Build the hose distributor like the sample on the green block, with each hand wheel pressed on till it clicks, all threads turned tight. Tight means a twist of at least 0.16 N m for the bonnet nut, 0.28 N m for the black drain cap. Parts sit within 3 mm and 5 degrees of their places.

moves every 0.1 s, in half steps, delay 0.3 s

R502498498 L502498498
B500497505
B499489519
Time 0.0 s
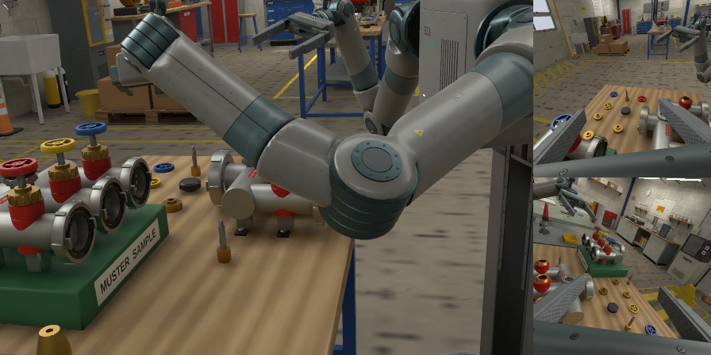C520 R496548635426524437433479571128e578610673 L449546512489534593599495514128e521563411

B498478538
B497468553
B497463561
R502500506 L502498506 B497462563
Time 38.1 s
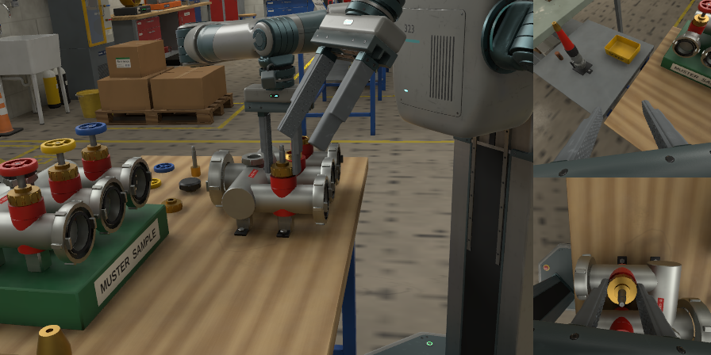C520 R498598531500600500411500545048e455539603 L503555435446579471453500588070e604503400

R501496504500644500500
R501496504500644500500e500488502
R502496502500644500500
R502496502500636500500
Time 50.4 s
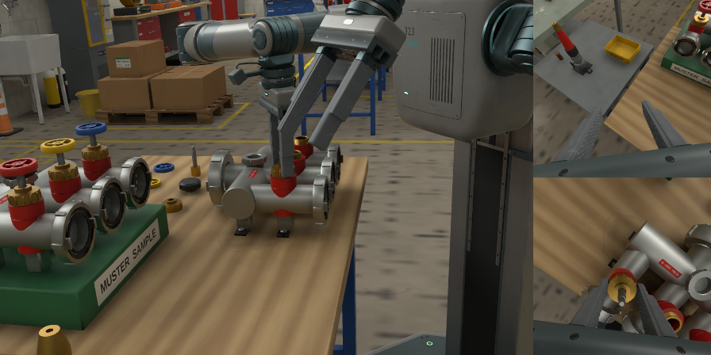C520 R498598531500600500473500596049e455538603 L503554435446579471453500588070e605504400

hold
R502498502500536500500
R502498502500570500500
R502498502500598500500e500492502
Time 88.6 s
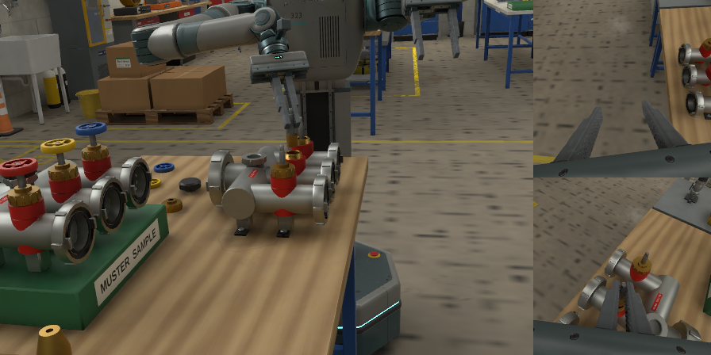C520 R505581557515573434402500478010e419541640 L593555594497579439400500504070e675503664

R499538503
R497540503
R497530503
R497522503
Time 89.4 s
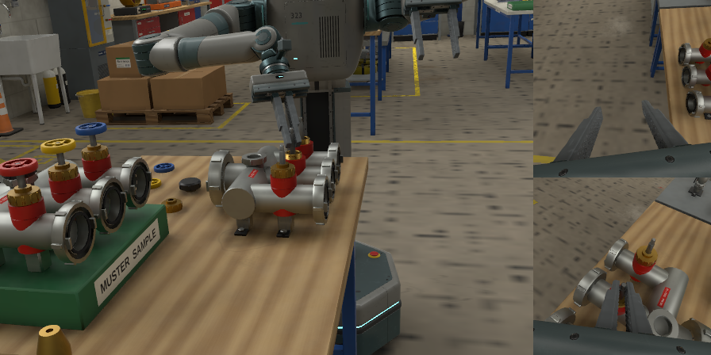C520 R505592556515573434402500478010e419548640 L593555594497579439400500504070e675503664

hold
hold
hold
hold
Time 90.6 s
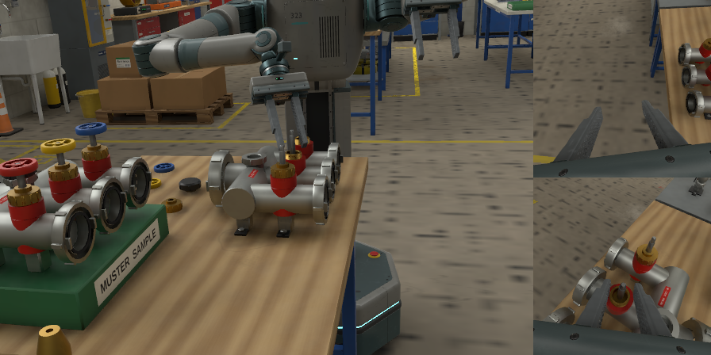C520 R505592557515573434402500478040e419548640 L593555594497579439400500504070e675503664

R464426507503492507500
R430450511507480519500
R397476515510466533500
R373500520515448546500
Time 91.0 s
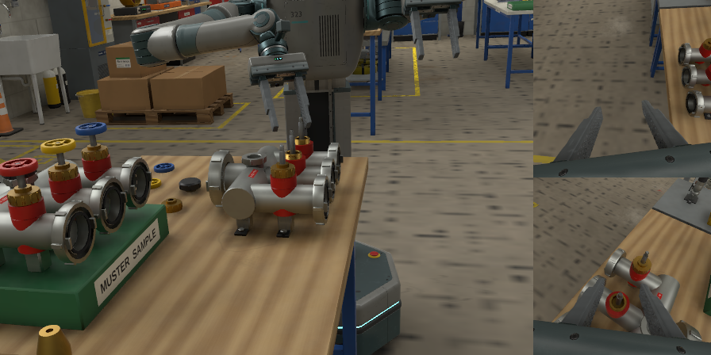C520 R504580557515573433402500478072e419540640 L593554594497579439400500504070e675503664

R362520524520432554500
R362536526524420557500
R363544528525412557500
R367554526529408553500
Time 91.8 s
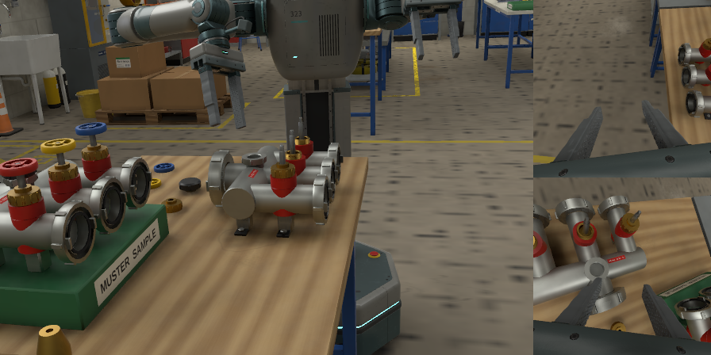C520 R467581562510590457444470423071e401530652 L593554594497579439400500504070e675503664

R394592525532402529500
R408600524529408521500
R426600519525420516500
R446596516521440509500
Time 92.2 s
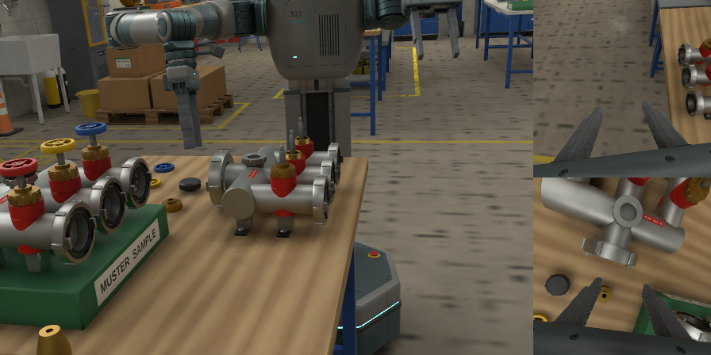C520 R447594566506598479501478402071e399532654 L593554594497579439400500504070e675503664

R463586510514460508500
R479568508508478504500
R491548504
R495526504501496502500
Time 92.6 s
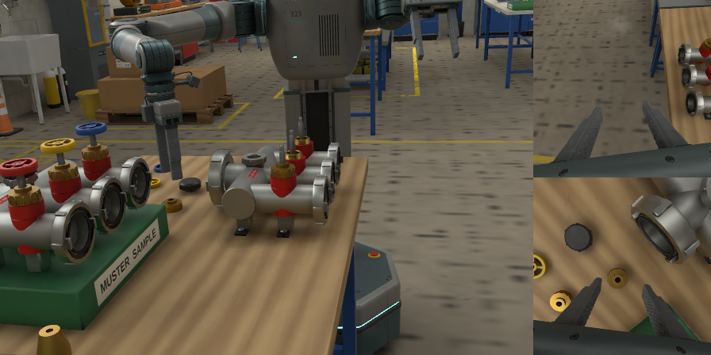C520 R433611569502600496548496412071e402538652 L593554594497579439400500504070e675503664

hold
hold
hold
hold
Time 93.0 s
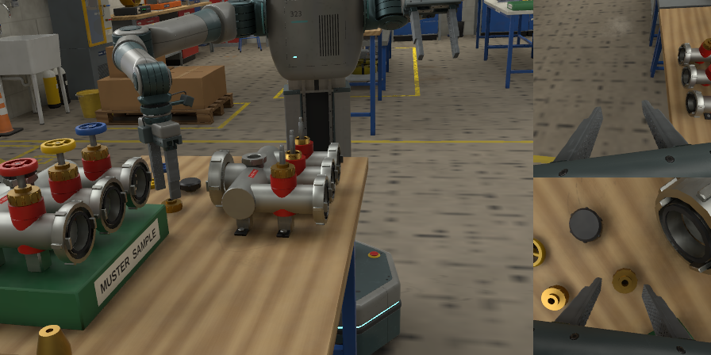C520 R430621570501600500556500417071e404543651 L593554594497579439400500504070e675503664

hold
R501498502
R503498501
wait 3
R504512500
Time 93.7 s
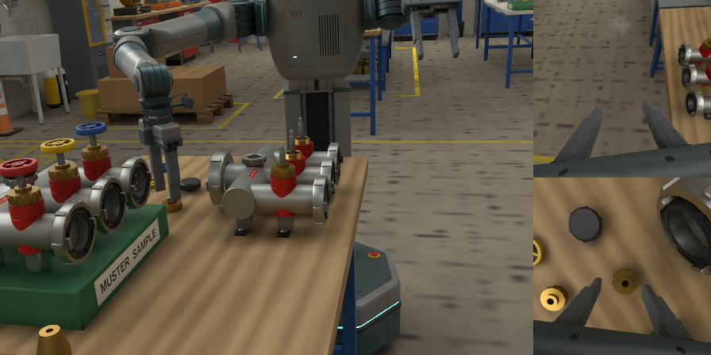C520 R430621570500600500557500418071e404543651 L593554594497579439400500504070e675503664

R507526497
R507536497
R506536498
R503528501
R501520504
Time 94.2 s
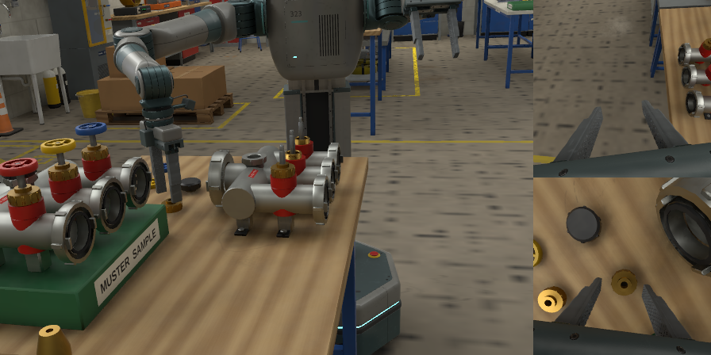C520 R431623570500600500557500417071e405544650 L593554594497579439400500504070e675503664

hold
hold
hold
R501498502500500500460
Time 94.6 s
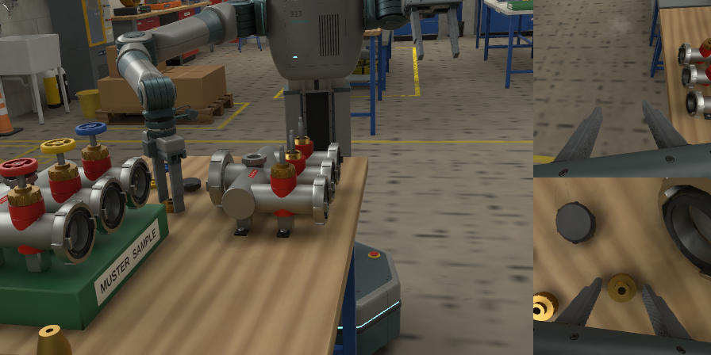C520 R432629569500600500557500418071e406547649 L593555594497579439400500504070e675503664

R501498502500500500460
R501498502500500500460
R501498502500500500490
R501498502500500500490
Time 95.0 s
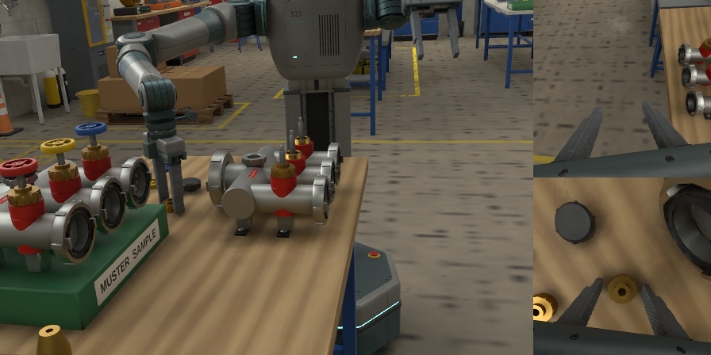C520 R432629569500600500557500418053e406547649 L593554594497579439400500504070e675503664

R501498502500500500490
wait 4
R499480503
R501458502500498500500
R504422500500492500500
R511392500500484500500
R522372500500472500500
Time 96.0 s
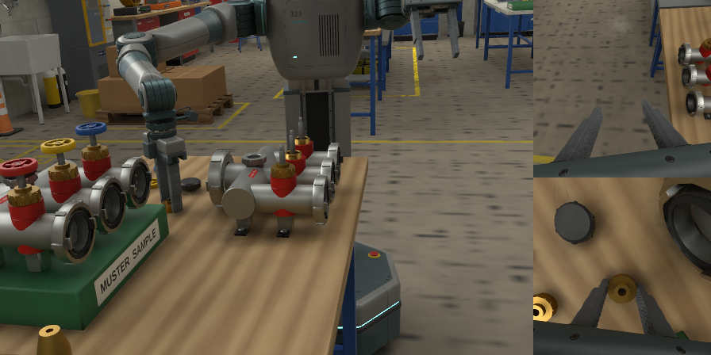C520 R432629569500600500557500418047e406547649 L593554594497579439400500504070e675503664

R533364498500458500500
R552366496500448500500
R566372493500442500500
R582384491500438500500
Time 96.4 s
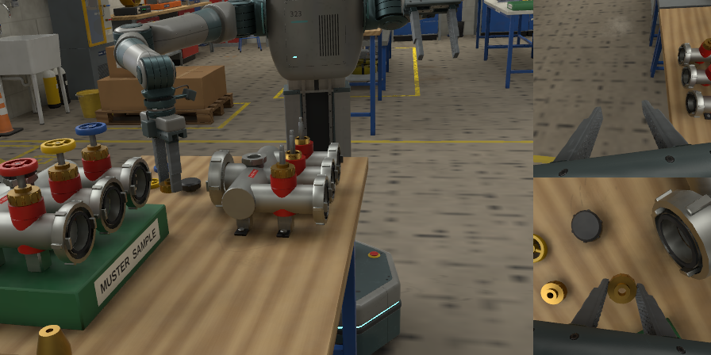C520 R433614569500600500563500422047e405540649 L593554594497579439400500504070e675503664

R595394490500438500500
R608408487500438500500
R618422486502438499500
R627436485500438500500
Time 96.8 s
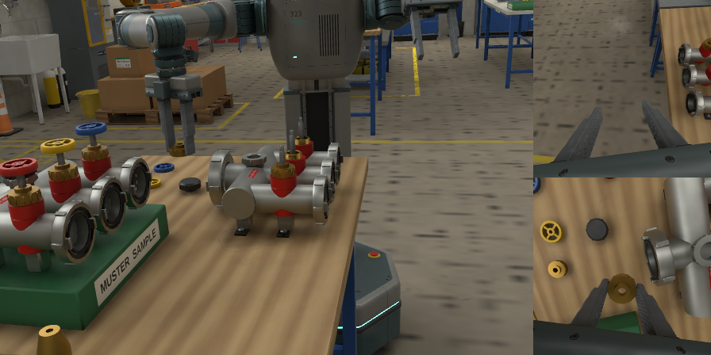C520 R443593567500600500584500446047e409530646 L593554594497579439400500504070e675503664

R633450484500438500500
R637462485499438498500
R637474485499438498500
R637488485500444500500
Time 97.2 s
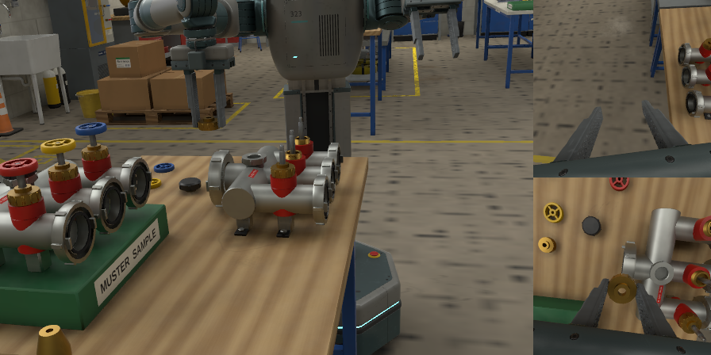C520 R462579565500600501598500479047e421523639 L593554594497579439400500504070e675503664

R633498484498452501500
R618510486498464501500
R596518490497476499500
R564524495499488498500
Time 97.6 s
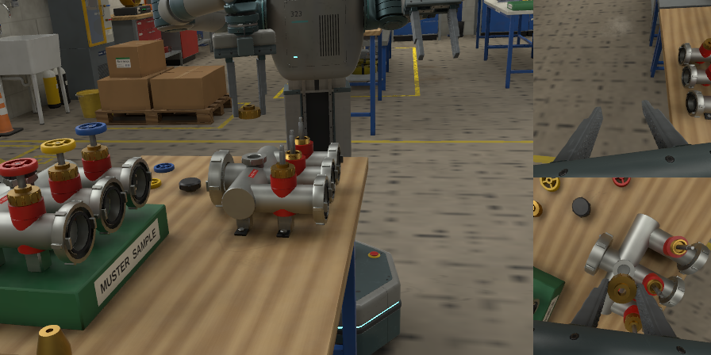C520 R485574562500600501599500515047e438520632 L593555594497579439400500504070e675503664

R535524497
R513518500
hold
hold
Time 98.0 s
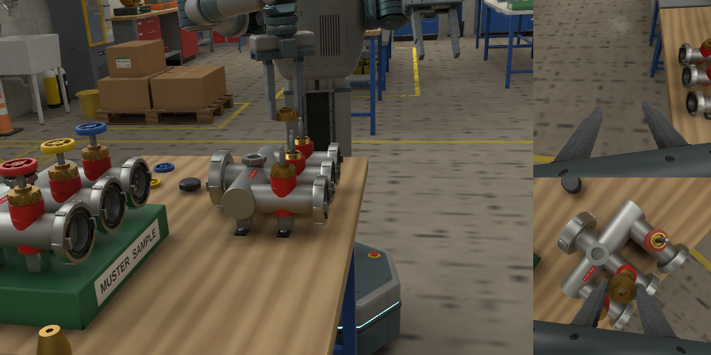C520 R503577559500600500595500531047e453521628 L594555594497579439400500504070e675503664

hold
hold
hold
hold
R495498504
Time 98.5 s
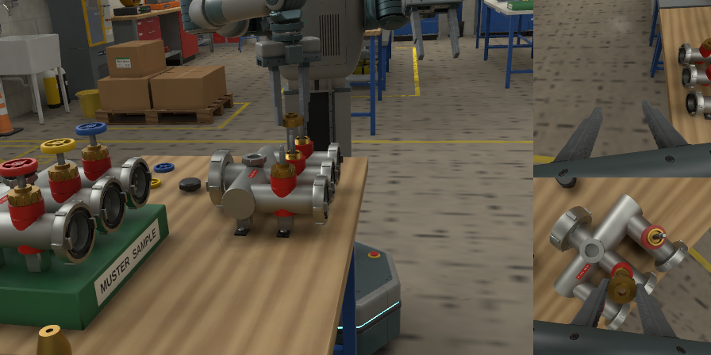C520 R505580559500600500595500532047e454522628 L593555594497579439400500504070e675503664

hold
hold
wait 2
R498504505
R500514504
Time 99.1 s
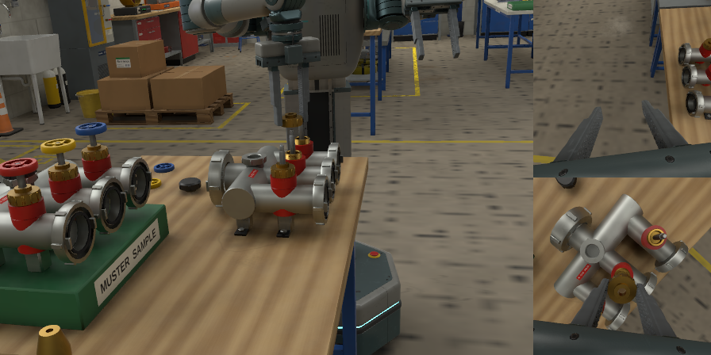C520 R504580559500600500595500531047e454522628 L593555594497579439400500504070e675503664

R497522503
R499526503500498500500
R497534503500494500500
R499544503500490500500
R499552503500488500500
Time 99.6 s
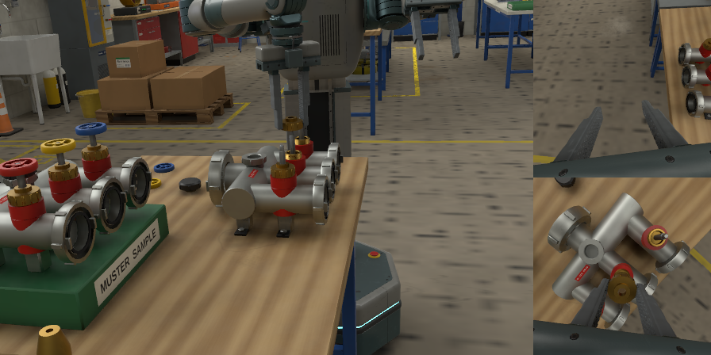C520 R504582559500600500595500532047e454523628 L593555594497579439400500504070e675503664

R499552503500488500500
R497546503500490500500
R497536503497492499500
R497526503
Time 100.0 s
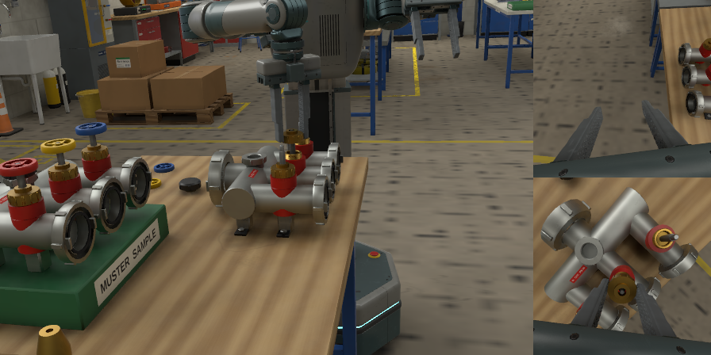C520 R504590559500600501593500537047e453527627 L593555594497579439400500504070e675503664

R500518504
R499508503500500500500
hold
hold
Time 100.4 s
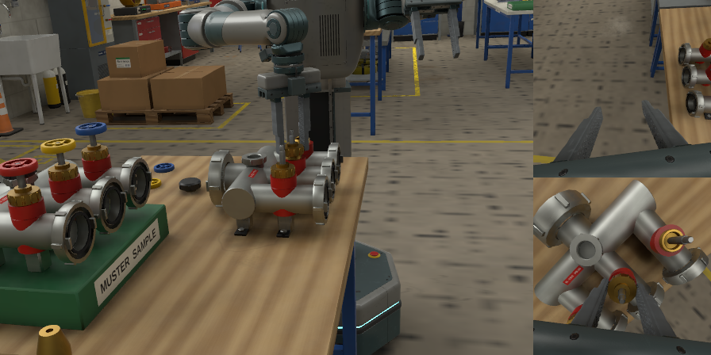C520 R504597559500600500591500541048e452531627 L593555594497579439400500504070e675503664

hold
R497502503500544500504
R497502503500590500500
R497502503500626500500e509496496
R497502503500638500500
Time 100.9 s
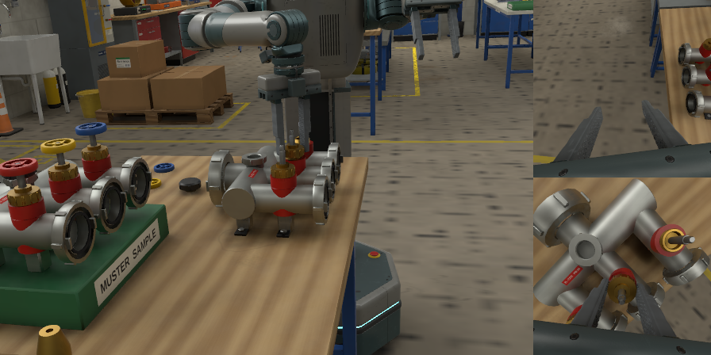C520 R504597559500600500591500541047e452532627 L593554594497579439400500504070e675503664

R497502503500642500500
R497502503500644500500
R497502503500644500500
R497502503500644500500
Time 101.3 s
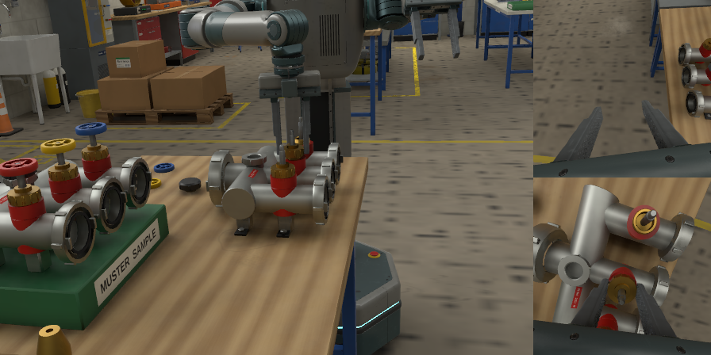C520 R504597559500600500599500484048e452531627 L593555594497579439400500504070e675503664

R497502503500642500500
R497502503500642500500
R497502503500642500500
R497502503500644500500
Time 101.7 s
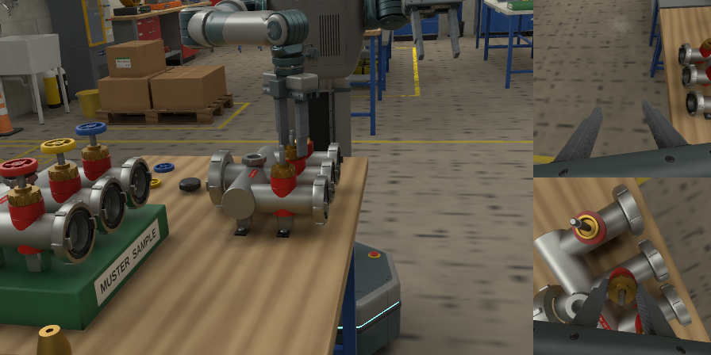C520 R505597559500600500556500417048e452531627 L593555594497579439400500504070e675503664

R497502503500644500500
R497502503500644500500
R495502504500642500500
R495502504500642500500
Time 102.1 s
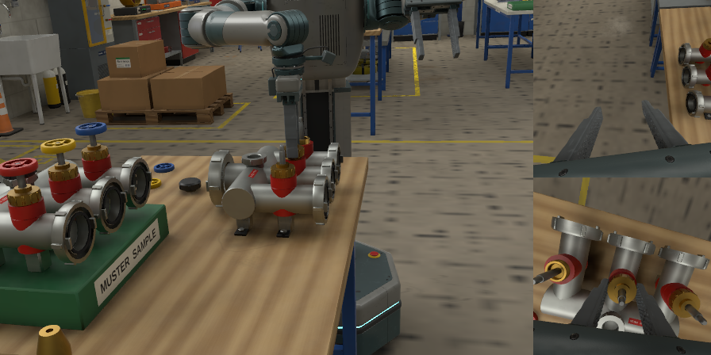C520 R505597559500600500478500402048e453531627 L593555594497579439400500504070e675503664

R495502504500642500500
R498500505500644500500
R498500505500644500500
R498500505500644500500
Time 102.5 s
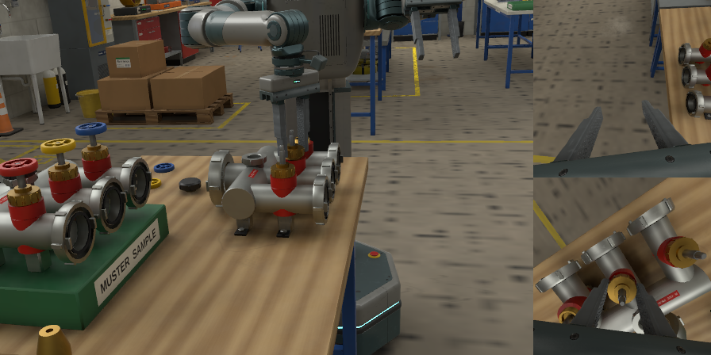C520 R504597559500600500414500449048e453531627 L593555594497579439400500504070e675503664

R498500505500644500500
R498500505500642500500
R498500505500642500500
R498500505500642500500
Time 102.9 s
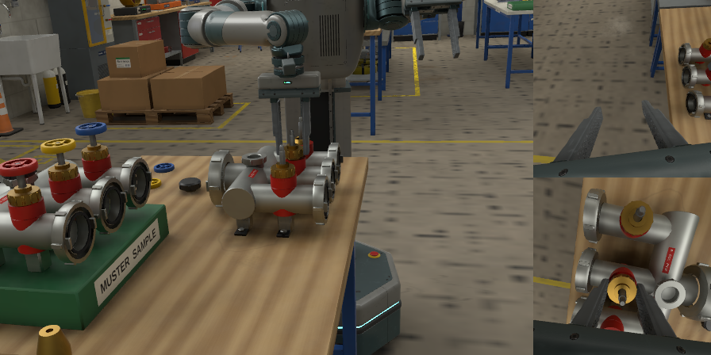C520 R504597559500600500404500528048e452531627 L593555594497579439400500504070e675503664

R498500505500644500500
R498500505500644500500
R497500503501644502500
R497500503501636502500
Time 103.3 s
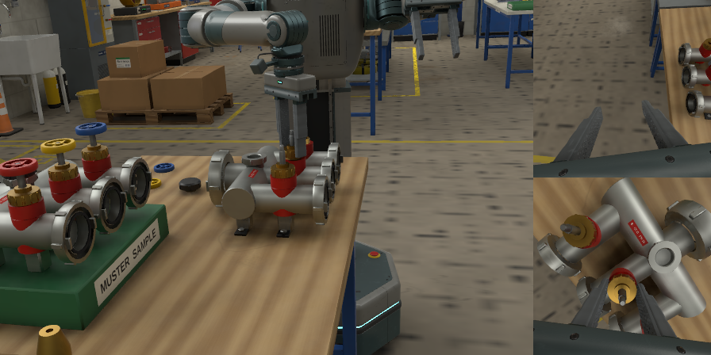C520 R504597559500600500454500589048e452530627 L593555594497579439400500504070e675503664

R497500503500598500500
R499500503500544500511
R499500503500472500500
R499500503500414500500
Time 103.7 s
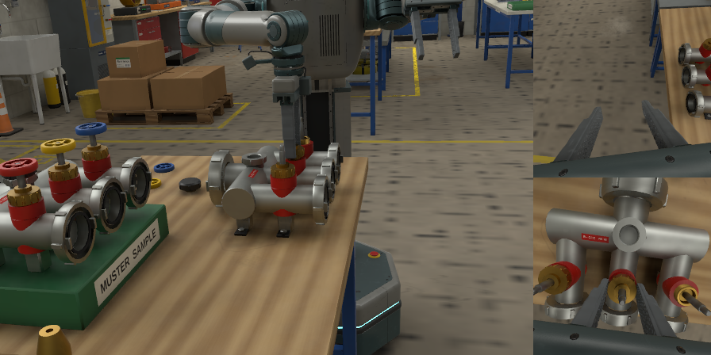C520 R504597559500600500533500594048e453530627 L593554594497579439400500504070e675503664

R499498503500376500500
R499498503500362500500
R499498503500358500500
R499498503500358500500
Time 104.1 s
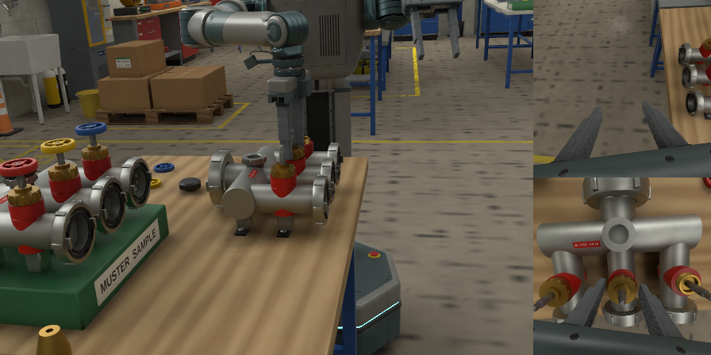C520 R504598559500600500535500594059e453530627 L593555594497579439400500504070e675503664

R499498503500356500500
R497498503500356500500
R497498503499356498500
R497498503499356498500
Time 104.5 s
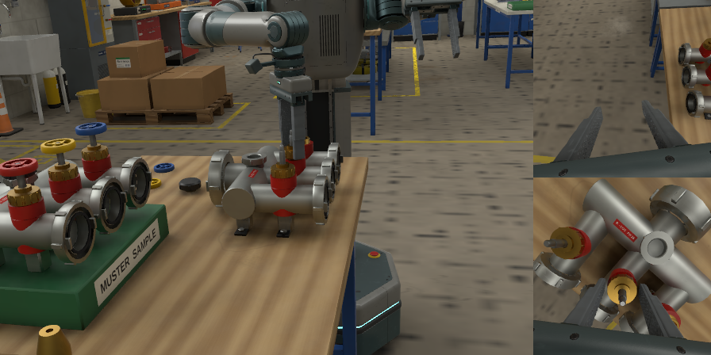C520 R504598559500600500457500590059e453531627 L593555594497579439400500504070e675503664

R499498503500356500500
R499498503500356500500
R499498503500358500500
R497498503500358500500
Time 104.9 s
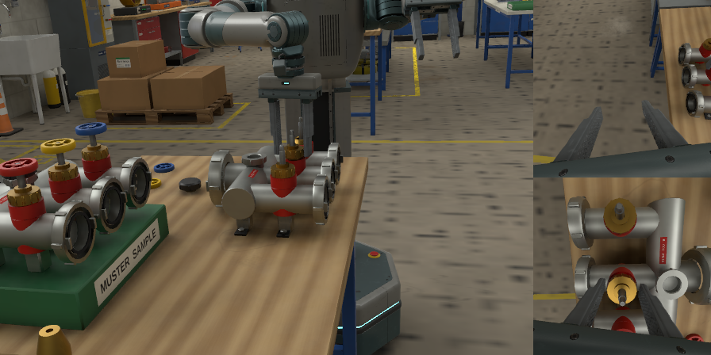C520 R504598559500600500404500529059e452531627 L593555594497579439400500504070e675503664

R497498503500356500500
R497498503500356500500
R499498503502356499500
R499498503502356499500
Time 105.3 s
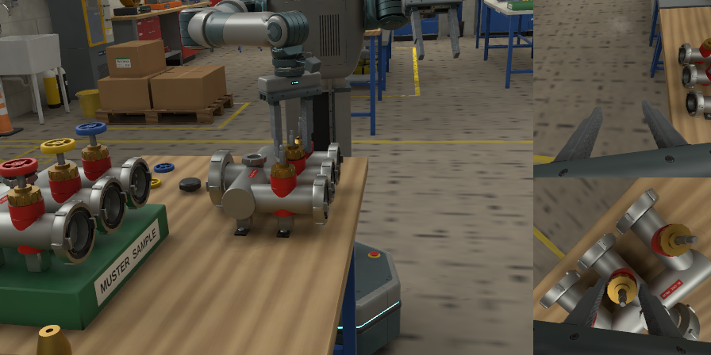C520 R504598559500600500414500450059e452531627 L593555594497579439400500504070e675503664

R499498503502356499500
R499498503499356498500
R499498503499358498500
R497498503499358498500
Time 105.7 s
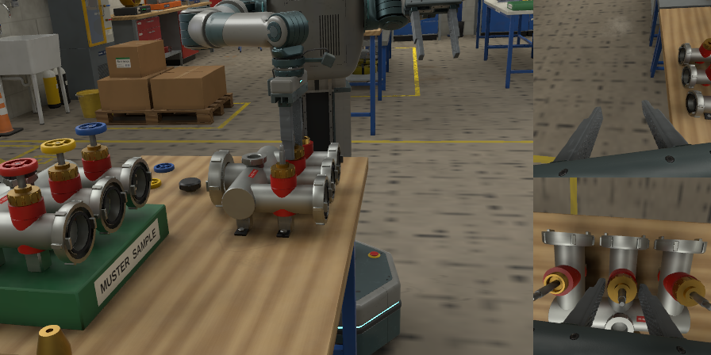C520 R504598559500600500479500402059e453531627 L593555594497579439400500504070e675503664

R497496503500356500500
R497496503500356500500
R499498503500356500500
R499498503500356500500
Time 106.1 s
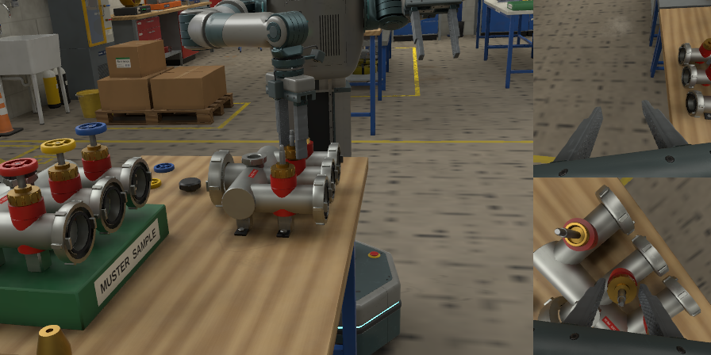C520 R504598559500600500558500418059e452532627 L593555594497579439400500504070e675503664

R499498503500356500500
R499498503500364500500
R499498503500402500500
hold
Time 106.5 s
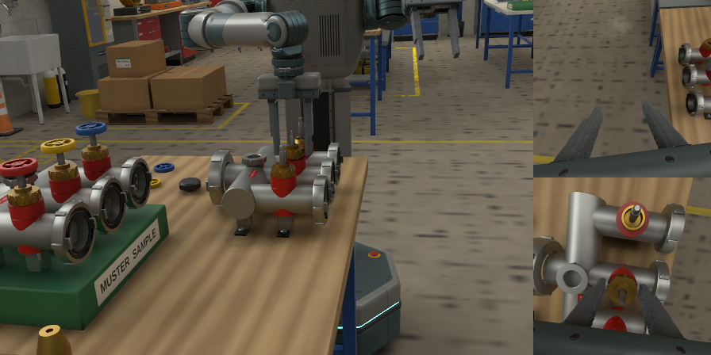C520 R504598559500600500599500487059e453532627 L593555594497579439400500504070e675503664

hold
hold
hold
hold
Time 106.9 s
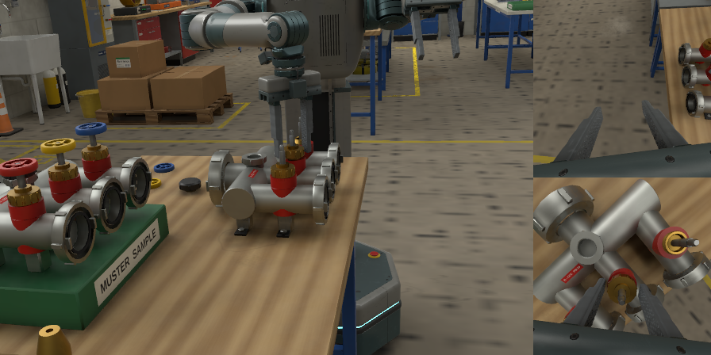C520 R504598559500600500588500547059e453532627 L593555594497579439400500504070e675503664

R497498503500546500485
R497498503500592500500
R497498503500628500500
R497498503500640500500
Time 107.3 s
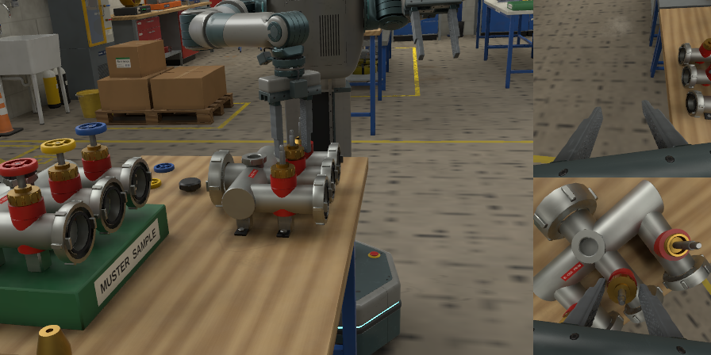C520 R504598559500600500588500548059e453532627 L593555594497579439400500504070e675503664

R497498503498642501500
R497498503498644501493
R497498503500644500504
R497496503500644500500
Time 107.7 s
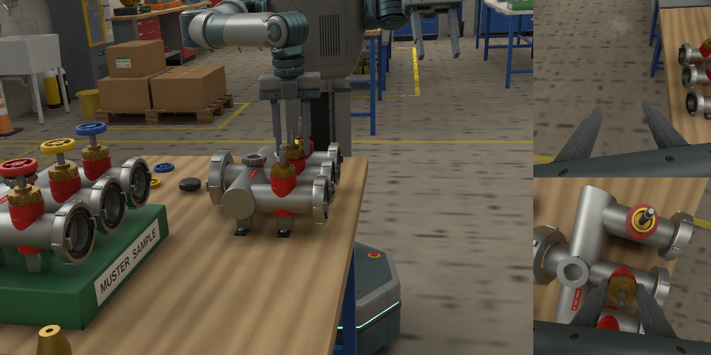C520 R504598559500600500598500481048e453532627 L593555594497579439400500504070e675503664

R497496503500644500500
R497496503500644500500
R497496503500644500500
R497496503500644500500
